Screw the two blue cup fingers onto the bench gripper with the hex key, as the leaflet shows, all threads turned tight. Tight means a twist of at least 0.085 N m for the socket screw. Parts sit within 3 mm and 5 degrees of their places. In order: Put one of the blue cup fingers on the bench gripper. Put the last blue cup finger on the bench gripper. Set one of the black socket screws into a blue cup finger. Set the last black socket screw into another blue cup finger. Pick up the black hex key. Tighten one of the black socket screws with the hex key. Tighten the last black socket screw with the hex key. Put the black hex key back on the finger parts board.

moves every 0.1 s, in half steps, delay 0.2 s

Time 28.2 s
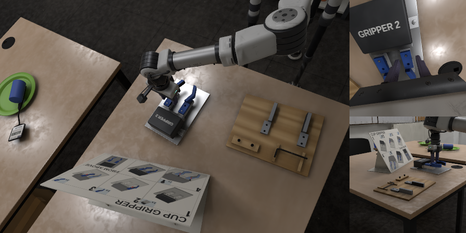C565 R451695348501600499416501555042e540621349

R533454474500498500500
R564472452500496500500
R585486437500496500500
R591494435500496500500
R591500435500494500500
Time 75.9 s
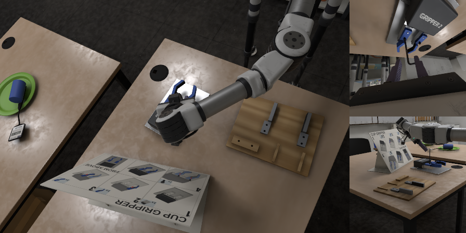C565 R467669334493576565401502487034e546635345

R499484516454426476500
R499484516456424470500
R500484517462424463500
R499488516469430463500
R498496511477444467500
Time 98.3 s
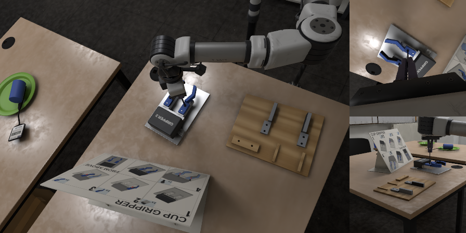C565 R466673340500600498519498402005e556625343

R500496500500496500500
R500484500500484500500
R500470500500466500500
R500466500500432500500
R500470500500402500500
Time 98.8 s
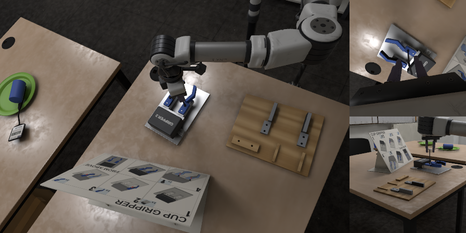C565 R466672340500600498524498403032e556624343

R499484498500386500500
R497494500500384500500e497494502
R497500500499384498500
R500500500497384500500
R500500500497384500500
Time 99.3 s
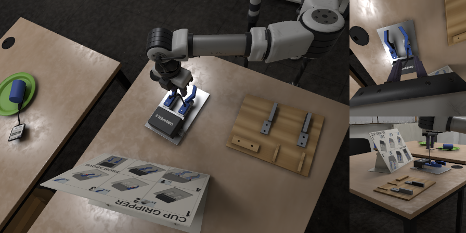C565 R466666340501600499588499453032e556620344

R500500500497384500500
R497500500497384500500
R499500498497384500500
R500502500497384500500
R500500500497384500500
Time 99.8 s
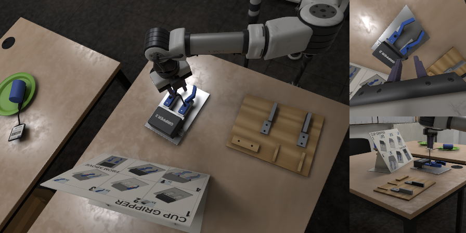C565 R466666340503600498584499554032e554616345

R500500500496384501500
R500500500496384501500
R500500500496384501500
R500500500496384501500
R500500500496384501500
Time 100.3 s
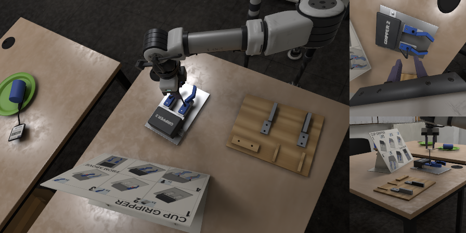C565 R466666340504600499495501600032e554612346

R500500500496384501500
R500500500494384499500
R500500500497384500500
R500498500496384501500e501488504
R500500500496384501500e503506498
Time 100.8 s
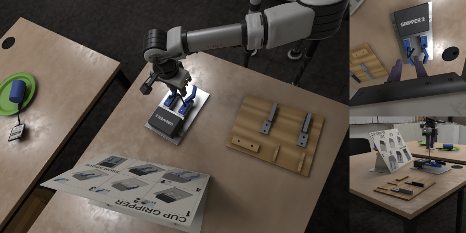C565 R466666340504600499411504545032e554607348

R500500500496384501500
R500500500496384501500
R500500500494384499500
R500500500496386498500
R500500500497402500500
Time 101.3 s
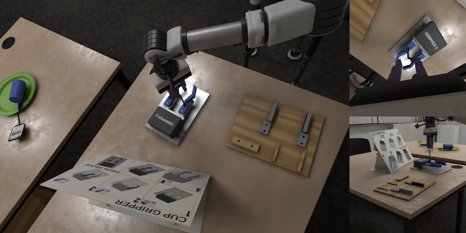C565 R466666340503600500417503444032e554605348

R500500500498424501500
R500500500498456501500
hold
hold
hold
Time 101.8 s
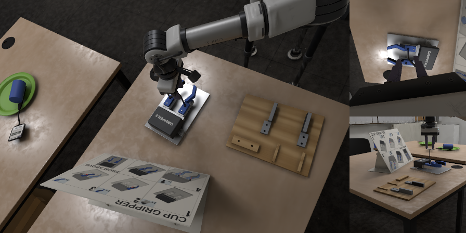C565 R466666340503600500479501402032e553600351

R502510499501500502500e507512493
R503522498501498504500
R503530498
R502530499501500502468
R500520500
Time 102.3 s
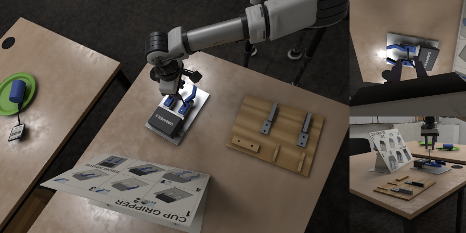C565 R466668340502600500481501402032e555602349

hold
R500500500
hold
hold
hold
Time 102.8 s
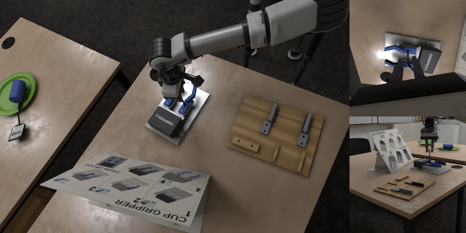C565 R466673340501600501481501402017e555604349

hold
R500500500500504500500
R500500500500522500500
R501502502498548501500
R501502502498578501500
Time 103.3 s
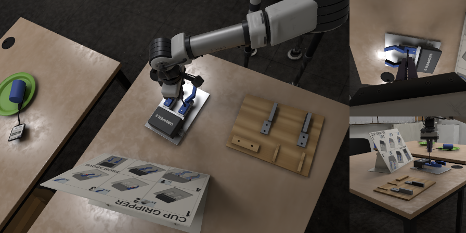C565 R466673340501600501478501403004e555604349

R501502502498600501500
R501502502500610500500
R501502502500614500500
R500502500500614500500
R500502500500614500500
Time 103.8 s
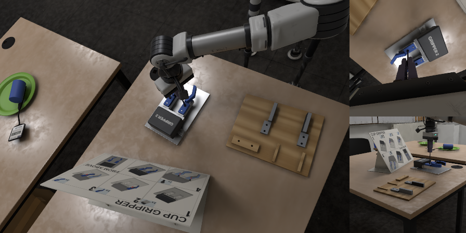C565 R466673340500600498414499448004e556607347

R500504500500614497500
R500504500500614497500
R500504500502614499500
R500504500502614499500
R500504500500614500500
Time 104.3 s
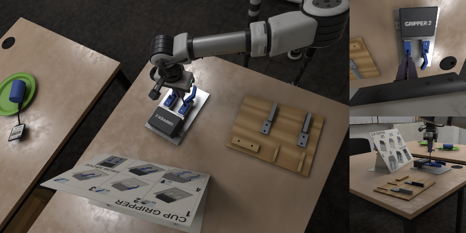C565 R466673340500600498412501547004e557612345

R500504500500614500500
R500504500502614499500
R500504500500614497500
R500504500499614498500
R500504500500614500500
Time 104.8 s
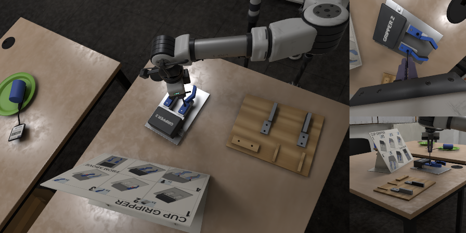C565 R466673340500600498496502600004e557617344

R500504500502614499500
R500504500500614497500
R500504500499614498500
R500504500502612499500
R499504498502612499500
